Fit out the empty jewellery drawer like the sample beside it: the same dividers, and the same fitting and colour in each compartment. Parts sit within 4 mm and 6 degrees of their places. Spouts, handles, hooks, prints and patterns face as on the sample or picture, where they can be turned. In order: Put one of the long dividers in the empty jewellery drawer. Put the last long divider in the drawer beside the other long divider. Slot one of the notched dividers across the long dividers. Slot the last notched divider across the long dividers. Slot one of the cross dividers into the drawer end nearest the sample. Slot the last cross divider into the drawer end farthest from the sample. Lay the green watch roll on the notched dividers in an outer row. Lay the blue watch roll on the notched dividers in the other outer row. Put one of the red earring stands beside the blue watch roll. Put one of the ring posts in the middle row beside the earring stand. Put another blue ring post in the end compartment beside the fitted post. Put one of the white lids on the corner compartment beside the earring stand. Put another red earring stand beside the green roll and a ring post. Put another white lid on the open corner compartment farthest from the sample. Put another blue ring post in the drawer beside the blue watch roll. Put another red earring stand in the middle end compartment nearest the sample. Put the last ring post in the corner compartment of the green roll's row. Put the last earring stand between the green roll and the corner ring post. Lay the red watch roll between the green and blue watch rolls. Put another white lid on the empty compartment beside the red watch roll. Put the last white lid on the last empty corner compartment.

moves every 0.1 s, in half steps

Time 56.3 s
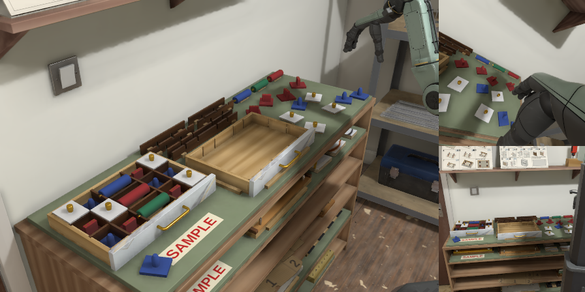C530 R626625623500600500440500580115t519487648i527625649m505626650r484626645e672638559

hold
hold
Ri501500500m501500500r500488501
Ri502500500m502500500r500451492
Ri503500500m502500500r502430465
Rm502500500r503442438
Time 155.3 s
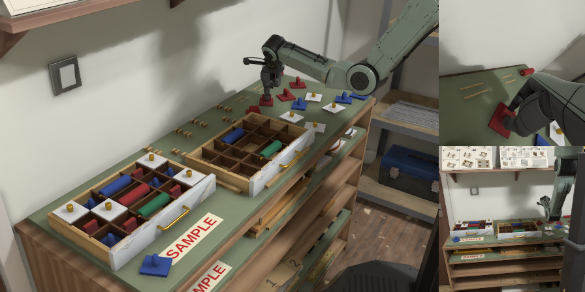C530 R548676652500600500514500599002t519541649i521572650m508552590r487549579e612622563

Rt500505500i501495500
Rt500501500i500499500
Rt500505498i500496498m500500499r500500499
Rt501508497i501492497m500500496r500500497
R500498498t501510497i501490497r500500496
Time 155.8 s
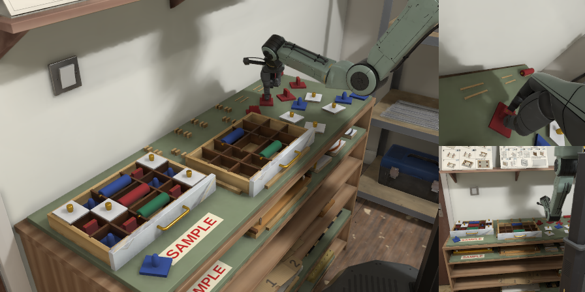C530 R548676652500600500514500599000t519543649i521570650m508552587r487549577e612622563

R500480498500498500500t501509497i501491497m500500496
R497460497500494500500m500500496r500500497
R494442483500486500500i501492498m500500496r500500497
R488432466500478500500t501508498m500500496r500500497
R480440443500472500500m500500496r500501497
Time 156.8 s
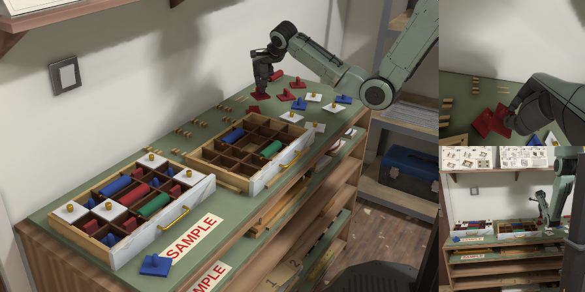C530 R539658626500600502473498596000t519543649i521570650m508554577r487550568e619628551

R472502425498466500500i501493497m500501499r500501499
R474500424498466500500
R473500422500466500500
R471500421500466500500
R470502417498466500500
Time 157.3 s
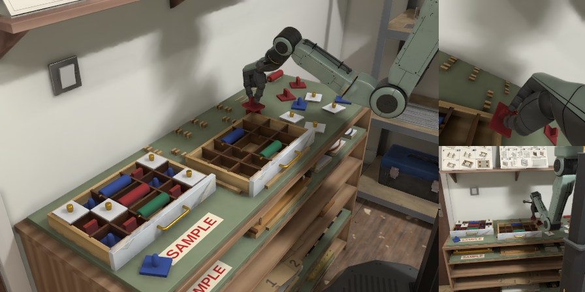C530 R531658602499600502440498580000t519543649i521570650m508555576r487551567e624631543

R469502415498466500500
R470506417498470500500
R474512426499476502500
R483522453499484502500
R492528477498490500500
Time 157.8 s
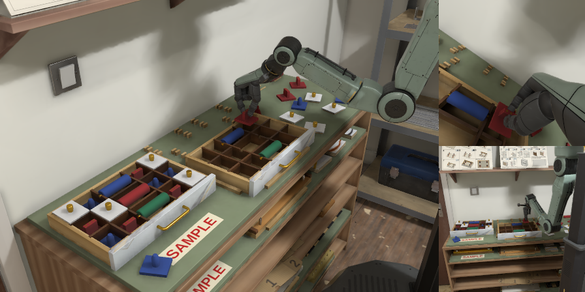C530 R524661584499600502424498564000t519543649i521570650m508555576r487551567e627632539

R498518492
hold
hold
R500504502500502500500
R503508503500504500500
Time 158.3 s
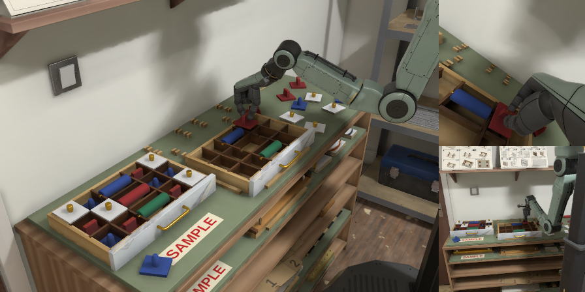C530 R524664584499600501424498564000t519543649i521570650m508555576r487551567e628632538

R502508501
R500508502
R500510500
R500512500
R500518500
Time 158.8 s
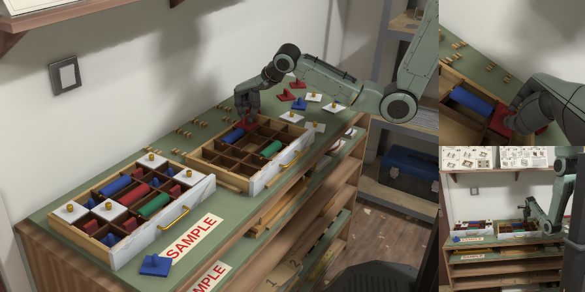C530 R524666584499600501424498565000t519543649i521570650m508555576r487551567e629632538

R500522500
R500526500
R500526500
R500522500
R500516500t502507498i501493498
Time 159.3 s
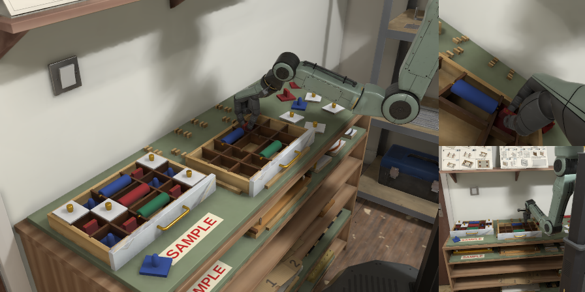C530 R524673584499600501424498565000t519543649i521570650m508555576r487551567e630632537

R500510500
R500506500t502505499i501495499
Rt500502500i500498500
Rt499500500i500501500
R500500500t500499500
Ri500501499
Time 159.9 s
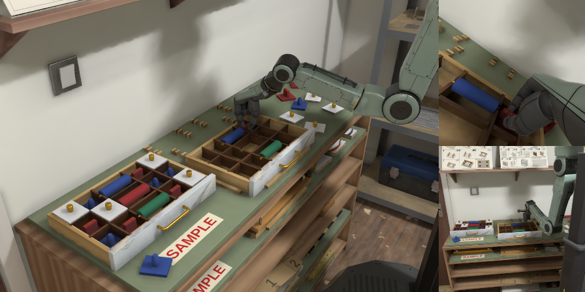C530 R524674584499600501424498565002t519542649i521571650m508555576r487551567e630632537

Rt500499500i500501500
Rt500497500i499503500
R500496500t500499499i499501500
R500478500t500495500i499504500m500500502r500499502
R505460505500502500500t500492500i499507500m500498505r500499506
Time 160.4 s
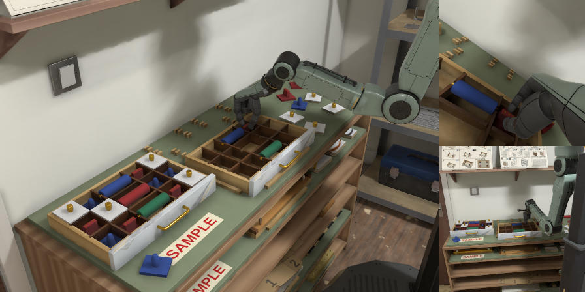C530 R524671584498600501424498565008t519538649i521575650m508554577r487551568e630632537

R522446524500508500500i499507500m500498509r500498509
R541444544500512498500m500499505r500498508
R560462562500514498500m500500503r500499506
R570482576500516500500t501499500m500500503
R575492581500520500500r500500502
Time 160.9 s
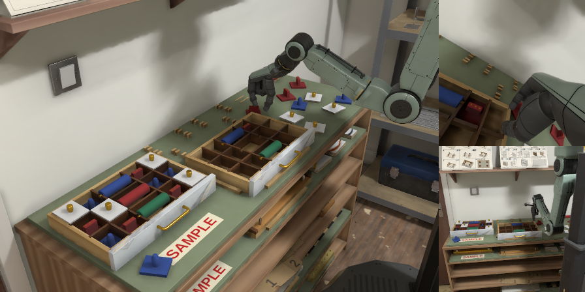C530 R539661600498600501433498574016t519532649i520581650m508552585r487549579e633633539

R574498579500520498500m500500503
R574502579500520498500m500500503
R574500579501522498500
R574500579501522498500m500500502
R575500581501522498500
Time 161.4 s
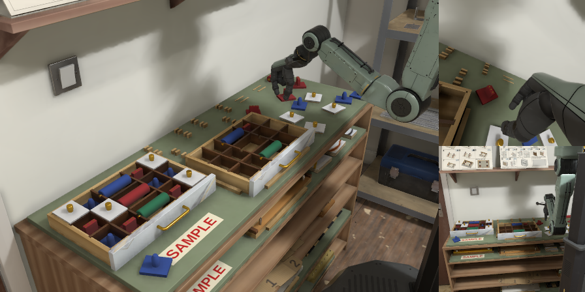C530 R560661622499600500449499586016t520532649i520581650m508552589r487549580e637633541

R573500581500520498500
R572504579500518500500
R569514574502516500500
R560526564501514498500
R541534544501512498500
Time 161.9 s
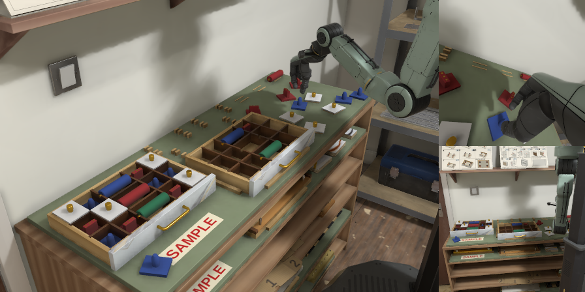C530 R578665641499600500463500593016t520532649i520581650m508552589r487549580e638633546

R520538522502508500500
R506526507
hold
hold
hold
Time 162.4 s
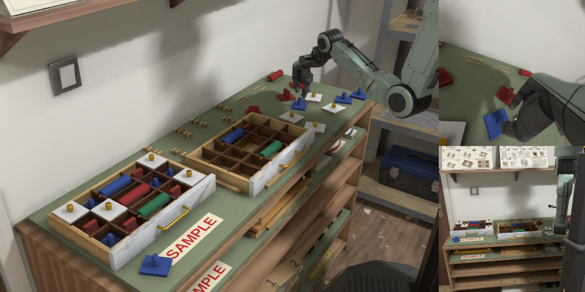C530 R579669643499600500465499594016t520532649i520581650m508552589r487549580e638633545

R500506500
R500514498
R500522498
R500528498t500502500i500499500
R500530500t500505500i501495500
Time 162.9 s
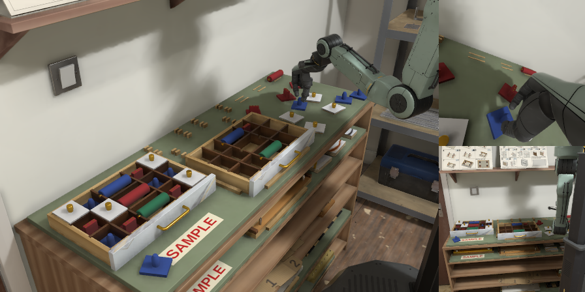C530 R579674643500600500465500594015t520533649i520580650m508552589r487549580e639633544

R500524500t500505500
R500514500t500505500i501495500
Rt500504500i500495500
Rt500504500
Rt499505500i500495500
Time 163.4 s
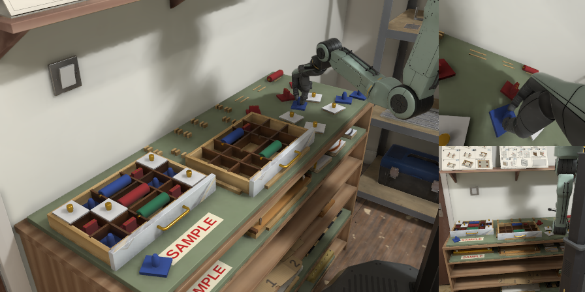C530 R579677643499600500465499594005t520539649i521574650m508552589r487549580e639633544

Rt500502499i501498499
Rt500505498i501494498m500500498r500500498
Rt501509497i501491497m500500496r500500496
Rt501510497i501491497
R500496500m500500496r500500496
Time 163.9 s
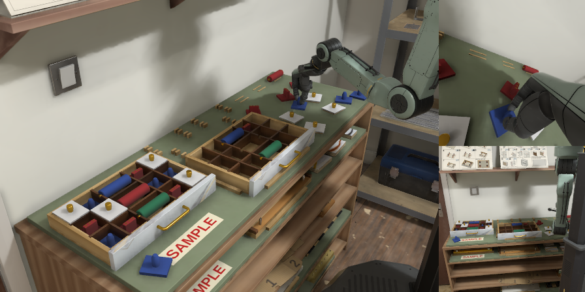C530 R579677643499600500465499594003t520540648i521572650m508552586r487549576e639633544

R500478500500498500500t501508498i501492498m500500496r500500497
R499458496500494500500m500500496r500500497
R489440480500484500500m500500496r500501497
R479430464500474498500t501507498i501493498m500500496r500501497
R468442444500468498500m500500496r500501497
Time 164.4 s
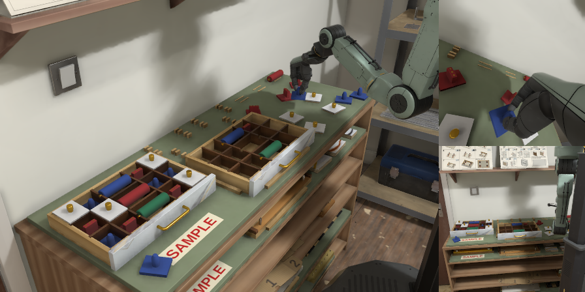C530 R576663637500600501452499588003t520540648i521572650m508552579r487550571e639633544

R459460432500466500500r500501497
R458480426498464500500m500501498
R458492428498464500500r500501498
R458498430498464500500
R459500432498462500500
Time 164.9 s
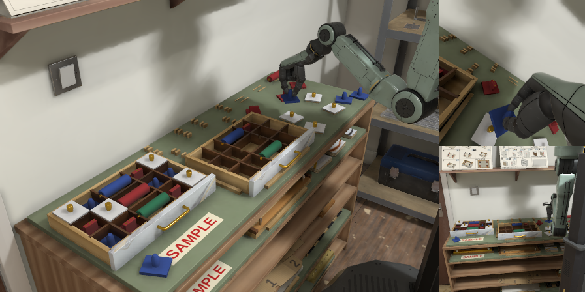C530 R564658618500600501425499567004t520540648i521572650m508553577r487551567e641634539

R461502433498462500500
R461502433498464500500
R459502432498464500500
R459500432498464500500
R459500432498464500500
